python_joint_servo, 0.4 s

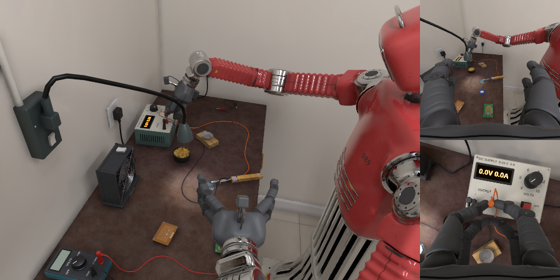R joints 70 36 -48 77 -123 82 -79, 716 -278 885, 43 13 -89, 29 -96 0, 5, tips 19 -8 146, 18 13 146, -18 5 145, -18 -6 145. L joints 27 33 24 116 -60 94 -124, 414 255 1091, 14 -99 -10, -99 -14 1, 126, tips 18 74 147, 18 -74 147, -18 -74 147, -18 74 147. Torso joints 356. Camera 411 705 1553, 12 -78 -61, -98 -19 6
right.servo_j([1.218, 0.634, -0.834, 1.343, -2.143, 1.435, -1.386])
right.gripper.move(0.005)
right.move_thumb(0.019, -0.008, 0.146)
right.move_index(0.018, 0.013, 0.146)
right.move_middle(-0.018, 0.005, 0.145)
right.move_ring(-0.018, -0.006, 0.145)
left.servo_j([0.468, 0.584, 0.417, 2.027, -1.044, 1.635, -2.171])
left.gripper.move(0.126)
left.move_thumb(0.018, 0.074, 0.147)
left.move_index(0.018, -0.074, 0.147)
left.move_middle(-0.018, -0.074, 0.147)
left.move_ring(-0.018, 0.074, 0.147)
torso.move(0.356)

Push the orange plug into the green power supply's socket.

right.servo_j([1.216, 0.633, -0.835, 1.341, -2.144, 1.433, -1.387])
right.gripper.move(0.000)
right.move_thumb(0.018, 0.010, 0.136)
right.move_index(0.018, -0.012, 0.134)
right.move_middle(-0.018, -0.018, 0.132)
right.move_ring(-0.018, 0.017, 0.132)
left.servo_j([0.469, 0.584, 0.416, 2.026, -1.044, 1.635, -2.171])
